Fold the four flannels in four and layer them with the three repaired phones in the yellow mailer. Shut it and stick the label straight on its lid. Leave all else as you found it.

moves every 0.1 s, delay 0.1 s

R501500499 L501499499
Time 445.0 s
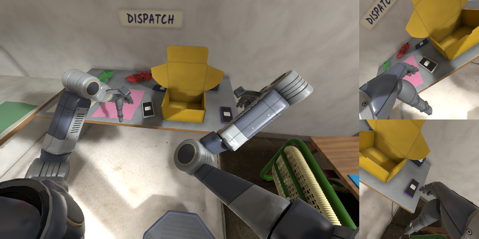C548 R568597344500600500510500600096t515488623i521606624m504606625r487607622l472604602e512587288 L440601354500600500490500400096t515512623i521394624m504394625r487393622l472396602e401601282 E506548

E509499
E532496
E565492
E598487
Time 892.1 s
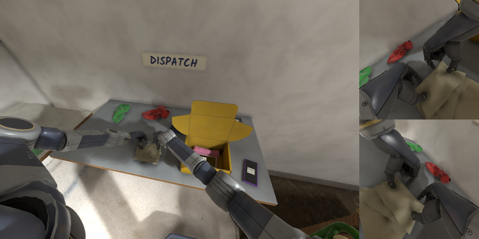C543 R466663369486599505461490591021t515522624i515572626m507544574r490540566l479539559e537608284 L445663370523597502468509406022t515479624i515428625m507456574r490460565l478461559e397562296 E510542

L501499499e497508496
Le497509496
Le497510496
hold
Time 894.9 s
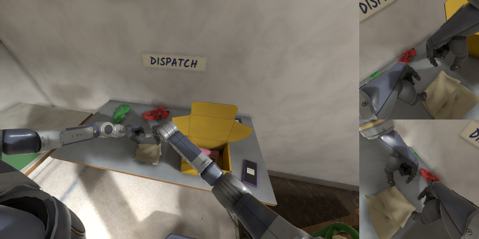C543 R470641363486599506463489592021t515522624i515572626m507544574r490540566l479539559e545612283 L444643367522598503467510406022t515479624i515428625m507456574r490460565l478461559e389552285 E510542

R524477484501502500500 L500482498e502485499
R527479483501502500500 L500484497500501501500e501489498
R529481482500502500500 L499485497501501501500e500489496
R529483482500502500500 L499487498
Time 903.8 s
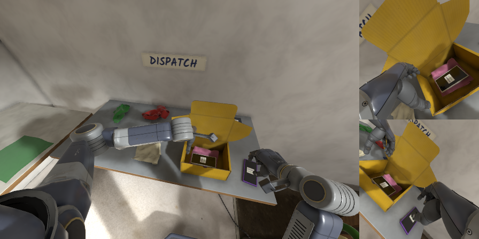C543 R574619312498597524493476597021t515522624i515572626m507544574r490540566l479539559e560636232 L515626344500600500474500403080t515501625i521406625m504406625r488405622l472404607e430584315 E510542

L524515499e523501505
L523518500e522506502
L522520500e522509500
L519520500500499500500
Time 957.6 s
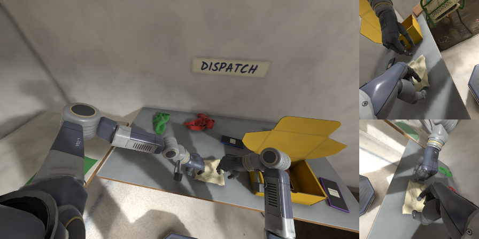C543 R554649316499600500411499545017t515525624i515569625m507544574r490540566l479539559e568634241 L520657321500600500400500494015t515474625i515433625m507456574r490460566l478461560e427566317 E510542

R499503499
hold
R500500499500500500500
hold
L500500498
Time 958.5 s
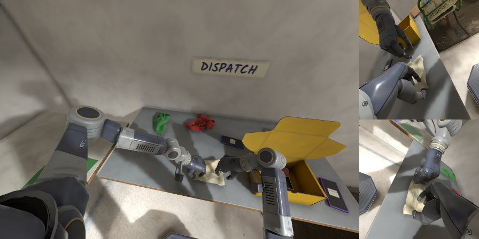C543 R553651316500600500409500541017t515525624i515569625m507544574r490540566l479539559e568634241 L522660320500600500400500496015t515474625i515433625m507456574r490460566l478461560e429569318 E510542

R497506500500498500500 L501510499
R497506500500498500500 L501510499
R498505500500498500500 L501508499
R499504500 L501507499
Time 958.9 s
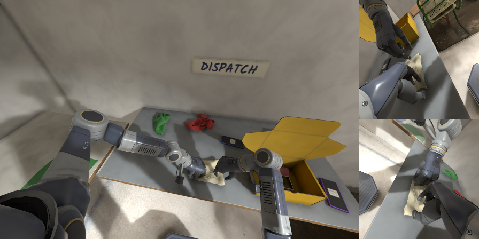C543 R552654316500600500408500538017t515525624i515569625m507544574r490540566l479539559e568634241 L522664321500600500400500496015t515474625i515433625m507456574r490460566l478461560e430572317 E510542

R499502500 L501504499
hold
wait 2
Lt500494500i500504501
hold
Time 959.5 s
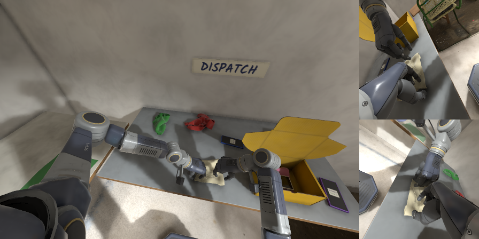C542 R552655317500600500407500538017t515525624i515569625m507544574r490540566l479539559e568634241 L523665321500600500400500496014t515474625i515434625m507456574r490460566l478461560e431574317 E510542

Li500505500
R500500499 Lt500495500i501507500
Lt500495500i501508500
hold
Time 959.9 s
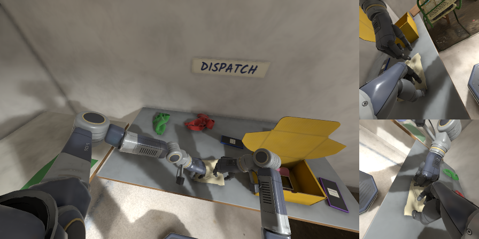C542 R552655317500600500407500538017t515525624i515569625m507544574r490540566l479539559e568634241 L523665321501600500400501496006t515468625i515438626m507456574r490460566l478461560e430574317 E510542

Lt499495500i501508499
Lt499495500i501508499
Lt500495500i501507499
Lt500495500i501506499
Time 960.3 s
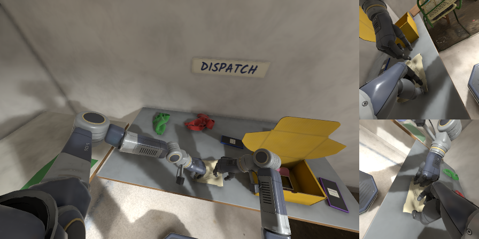C542 R552655317500600500407500538017t515525624i515569625m507544574r490540566l479539559e568634241 L523665321501600500400501496000t515462625i516446626m506456574r490460566l478461560e430574317 E510542

Lt500494499i501506498
Lt500493499
hold
hold
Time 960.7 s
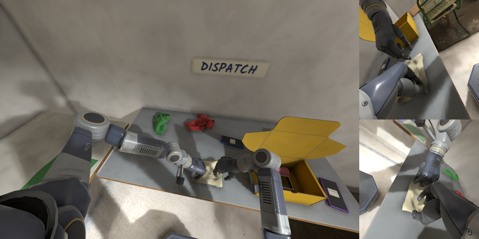C543 R552655317500600500407500538017t515525624i515569625m507544574r490540566l479539559e568634241 L523665321500600500400500496000t515459625i517449625m506456574r490460566l478461560e431574317 E510542

Lt501494498m500500499r500500499l501500499
Lt501490496i501509497m500500497r500500497l501500497
Lt502488495i502511496
Lm500500497r500500497l501500497
Lt502488496m500500497r500500497l501500497
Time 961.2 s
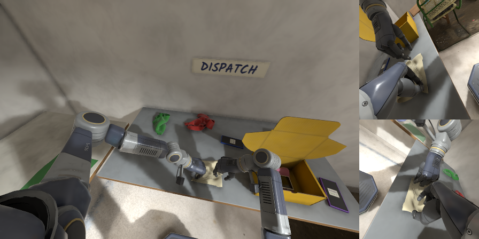C543 R552655317500600500407500538017t515525624i515569625m507544574r490540566l479539559e568634241 L523665321500600500400500496000t514458625i517449626m506456572r490460564l479461557e431574317 E510542

Lm500500497r500500497
Lm500500497r500500497l500500498
Lm500500497r500500497l500500498
Lm500500497l500500498
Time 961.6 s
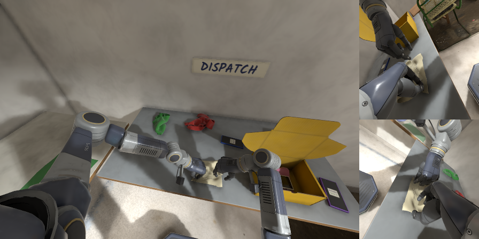C543 R552655317500600500407500538017t515525624i515569625m507544574r490540566l479539559e568634241 L523665321500600500400500496000t514458625i517449626m507456568r491460560l479461555e431574317 E510542

Lm500500497r500499497l500499498
Lm500500497
Lm500500497l500499499
Lm500499498r499499499l500499499
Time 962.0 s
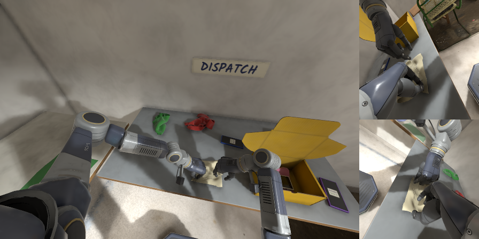C543 R552655317500600500407500538017t515525624i515569625m507544574r490540566l479539559e568634241 L523665321500600500400500496000t514458625i517449626m507456565r491459557l479460552e431574317 E510542

Ll500499499
Lr499499499l500499499
Lr500498499l500499499
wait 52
R500499499 L499500499
R502498499500502500500 L499497499500501500500t501492497i501507497m500500501r500500501l500500501
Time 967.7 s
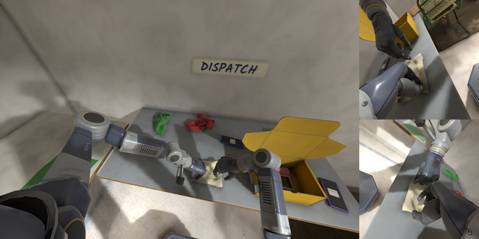C543 R552655317500600500407500538017t515525624i515569625m507544574r490540566l479539559e568634241 L523665321500600500400500496000t514458625i517449626m507455563r490457556l478458551e431574317 E510542

R505497498500505500500 L499493498500502500500t501505499i499494500m500501505r500502504l501502503
R507496498500507500500 L501489498500502500500t501518500i499481500m500499507r500503508l501502507
R508495497500509500500 L502488498501503500500t501522500i499478500m500501509r500502505l501502507
R508496497500509500500 L502493497501504500500i499482500
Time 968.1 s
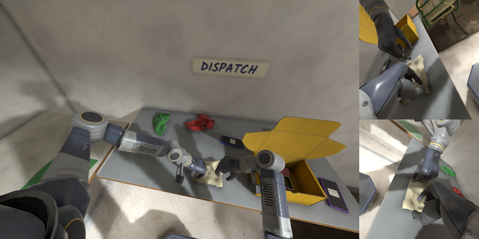C543 R554654316500600500411500545017t515525624i515569625m507544574r490540566l479539559e567635240 L523662320500600500400500499005t515467624i516439626m507455568r490460561l479460555e430573317 E510542

R509498498500508500500 L502497497500506500500r500500502l500501502e502503500
R509498498500507500500 L503499497500507501500m500500502l500500502
R508498497500507500500 L504499496500508500500r500500502
R508499497500507500500 L505500496500508500500r500500502
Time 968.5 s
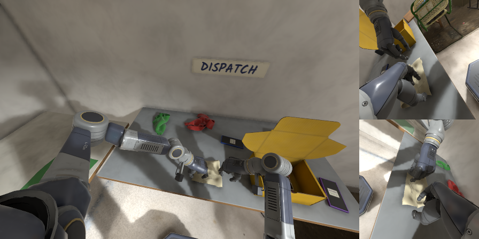C543 R558653316499600500417500556017t515525624i515569625m507544574r490540566l479539559e566635238 L524661319500600500400500508025t515481624i515426625m507456574r490460564l479461559e430573317 E510542

R507499498500507499500 L505500496500508500500r500500502
R506499498500505499500 L505500495500507500500
R505499498500504500500 L504499496500505500500
hold
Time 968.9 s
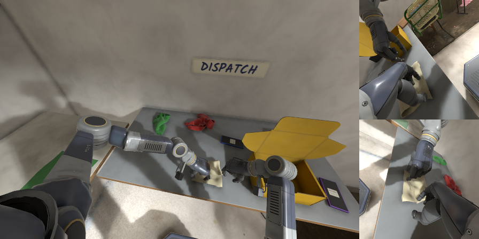C543 R561653315500600500423500564017t515525624i515569625m507544574r490540566l479539559e564636236 L527661318500600500402500520025t515481624i515425625m507456574r490460566l479461560e432578317 E510542

hold
hold
L499503499
L500507499
L500508499
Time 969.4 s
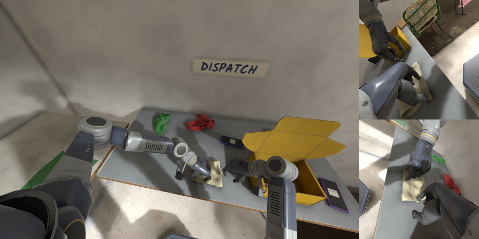C543 R561653315500600500423500564017t515525624i515569625m507544574r490540566l479539559e564636236 L527662318500600500402500521025t515481624i515425625m507456574r490460566l479461560e432579317 E510542

L500508499
L499508499
L499508499
hold
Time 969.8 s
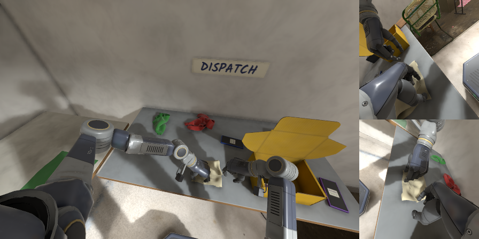C543 R561653315500600500423500564017t515525624i515569625m507544574r490540566l479539559e564636236 L527666318500600500402500521025t515481624i515426625m507456574r490460566l479461560e433581316 E510542

hold
hold
Lt500496500i500503500
Lt500495500i500504500
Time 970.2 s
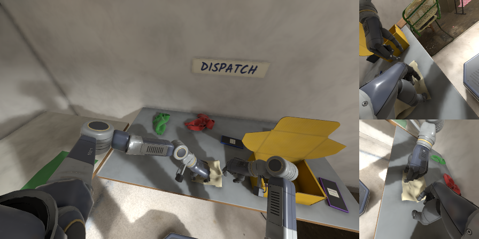C542 R561653315500600500423500564017t515525624i515569625m507544574r490540566l479539559e564636236 L527666318500600500402500521025t515481624i515426625m507456574r490460566l479461560e433582316 E510542

Lt500495500
Lt500495500i500504500
Lt500495500i500504500
Li500505500
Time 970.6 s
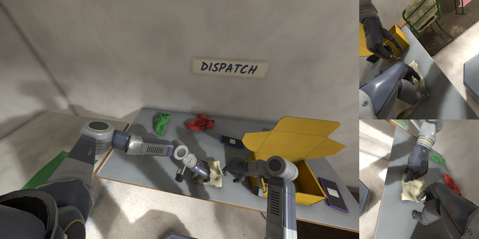C542 R561653315500600500423500564017t515525624i515569625m507544574r490540566l479539559e564636236 L527666318501600500402500521019t515476625i515427625m507456574r490460566l479461560e432582316 E510542

Lt500495500
Lt500495500i500505500
Lt500495500i500506500
Lt500495500
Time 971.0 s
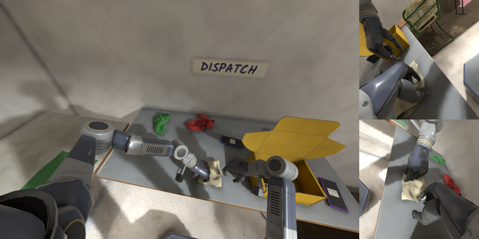C542 R561653315500600500423500564017t515525624i515569625m507544574r490540566l479539559e564636236 L527666318501600500402501521013t515471625i515429626m507456574r490460566l479461560e432582316 E510542

L498504500t500495500i500507500
Lt500495500i500502500
Lt500495499
Lt500494499
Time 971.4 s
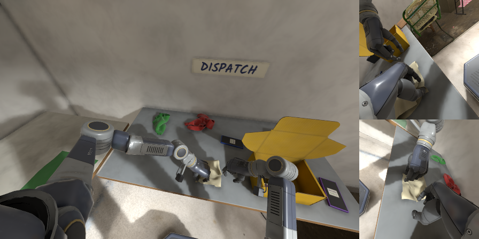C542 R561653315500600500423500564017t515525624i515569625m507544574r490540566l479539559e564636236 L527666318501600500402501521008t515467625i514431626m507456574r490460566l479461560e432582316 E510542

hold
Lt500496500
Lt500497500
Lt500497500
Lt500495500
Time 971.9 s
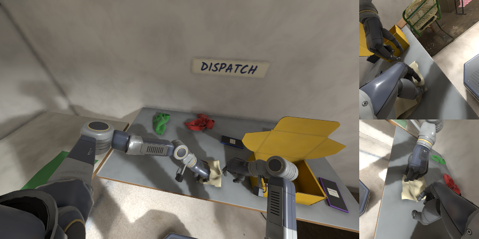C542 R561653315500600500423500564017t515525624i515569625m507544574r490540566l479539559e564636236 L527666318501600500402501521003t515462625i514431626m507456574r490460566l479461560e432582316 E510542

hold
Lt500494500
Lt500494499
Lt500494499
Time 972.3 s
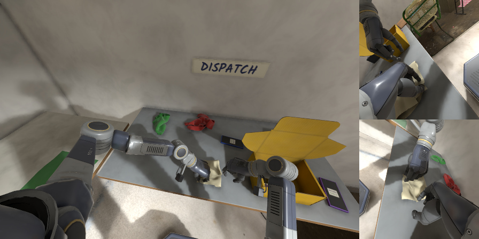C542 R561653315500600500423500564017t515525624i515569625m507544574r490540566l479539559e565636236 L527666318501600500402501521000t515458625i514430626m507456574r490460566l479461560e433582316 E510542

Lt501496498i501507498
Lt501493497i502511498m500500498r500500498l500500498
Lt501491496i502514497m500500497r500500497l501500497
hold
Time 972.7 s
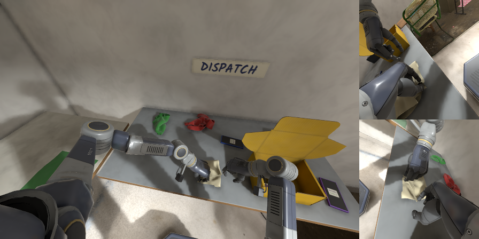C542 R561653315500600500423500564017t515525624i515569625m507544574r490540566l479539559e564636236 L527666318501600500402501520000t515454624i515434625m507456573r490460564l479461558e432582316 E510542

Lm500500497r500500497l501499497
Lm500500497r500500497
Lm500500497l500500498
Lm500500497r500500497l500500498
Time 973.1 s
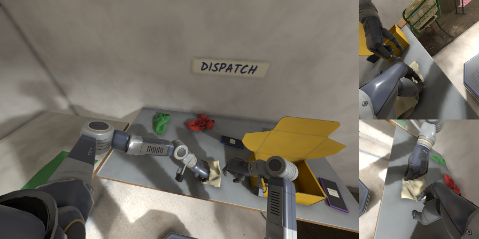C542 R561653315500600500423500564017t515525624i515569625m507544574r490540566l479539559e564636236 L527666318501600500402500520000t514453623i515437625m507456569r490460561l479460555e433582316 E510542

Lm500500497l500500498
Lm500500497r500499497l500500498
Lm500500497l500499498
Lm500500497r500499498l500499498
Rt500498500i500502500 L498503499500500500500
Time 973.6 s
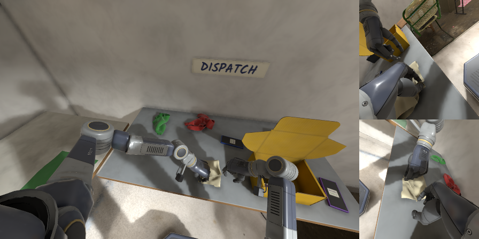C542 R561653315500600500423500564017t515525624i515569625m507544574r490540566l479539559e564636236 L527666318501600500402500520000t514453623i515437625m507456565r490459558l479459553e433582316 E510542

R497501500500498500500 L497502499499500498500m500499498r499499499l500499499
R494501500500496500500 L496499499499500495500l500499499e488509493
R491502500501493500500 L495496499498499491500r499499499e482513489
R489503500501492500500 L495494499498498489500r500499499e476520483
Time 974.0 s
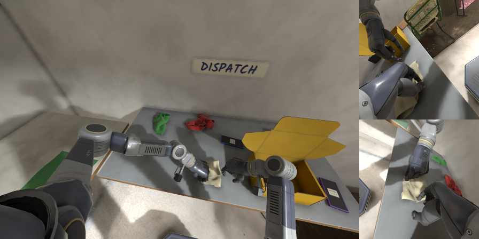C543 R560654315500600500421500561019t515523624i516571625m507544574r490540566l479539559e565636236 L526666318506600499402506520000t515453623i516438625m507455563r490458557l478458551e427586313 E510542

R488503499500491500500 L494492499498498488500e476525479
R489502499500491500500 L494491499498499488500
R489503500500491500500 L495492500498498488500r500499500
R489503500500491500500 L495493500497498488500
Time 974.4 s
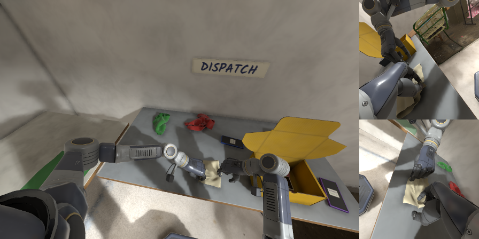C543 R556655315500600500414500551019t515523624i516571625m507544574r490540566l479539559e566635238 L525663318522597497404522518000t515453623i516438625m507455563r490458556l478458551e419594306 E510542

R489503500500492500500 L495493500497498488500
R489503500500492500500 L495493500498499488500
R491502500500493500500 L496494499499499490500
R494501500500494500500 L497495499499499493500
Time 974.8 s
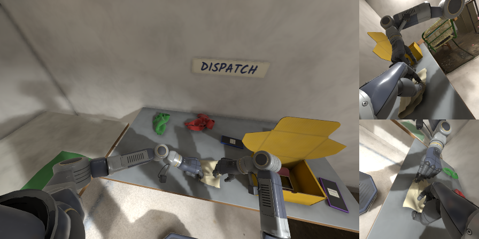C543 R550656316500600500407500538019t515523624i516571625m507544574r490540566l479539559e567635240 L523659318542591494410542514000t515453623i516438625m507455563r490457556l478458551e413607291 E510542

R497501500 L499497499499499496500
R499500499
hold
hold
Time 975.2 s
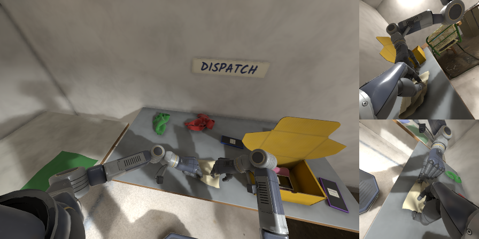C543 R549657316500600500406500534019t515523624i516571625m507544574r490540566l479539559e567635241 L523658318546588494412547512000t515453623i516438625m507455563r490457556l478458551e413609289 E510542

hold
hold
L500500499
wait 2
R500500499500502500500
R500500499500504500500t500505499i500495499m500500499r500500499
R500500500500505500500t500501500i500498500m499500500r500500501
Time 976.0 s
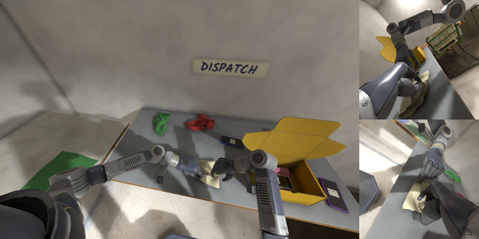C543 R549657316500600500407500537018t515523624i516570625m507544574r490540566l479539559e567635240 L523658318546588494412547512000t515453623i516438625m507455563r490457556l478458551e413609289 E510542

R499499500501507500500t500504500i500497500m500500499r500501500
R499500499501509500500t500498501i500502501m500500501r500500501 L500500499
R500500499500511500500t500499500i500501500
R500500499500512500500
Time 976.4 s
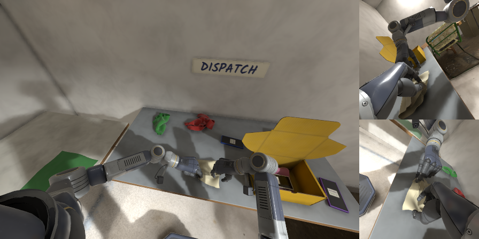C542 R549657316500600500413500549017t515525624i516570626m506543574r490540566l479539559e564635237 L523658318546588494412547512000t515453623i516438625m507455563r490457556l478458551e413609289 E510542

R499501499500512500500i499500500
R499501499500512500500
R499500499500512500500
R500501499500513500500
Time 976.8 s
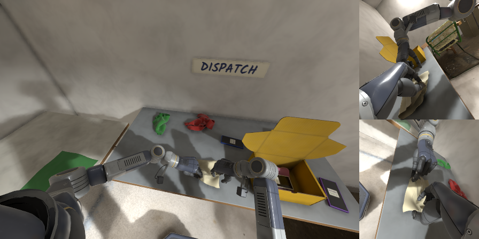C542 R548657316500600500424500564017t515524624i515570626m506543575r490540566l479539559e561636233 L523658318546588494412547512000t515453623i516438625m507455563r490457556l478458551e413609289 E510542

R500501500500513500500
R500501500500513500500
R500501499501512500500
R499501499501512500500
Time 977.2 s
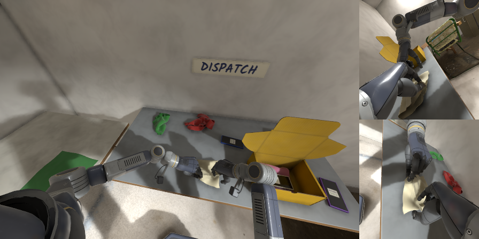C542 R549658316500600500436500577017t515524624i515570626m506543575r490540566l479539559e559636229 L523658318546588494412547512000t515453623i516438625m507455563r490457556l478458551e413609289 E510542

R499501499500513500500
R499501499500513500500
R500501499500513500500
R500501499500512500500
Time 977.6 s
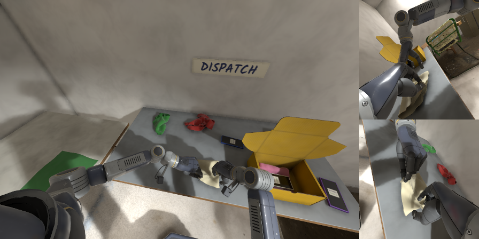C542 R548659316500600500455500589017t515524624i515570626m506543575r490540566l479539559e555636224 L523658318546588494412547512000t515453623i516438625m507455563r490457556l478458551e413609289 E510542

R499502499500512500500
R500502500500513500500
R500502499500513499500
R500502499500512499500
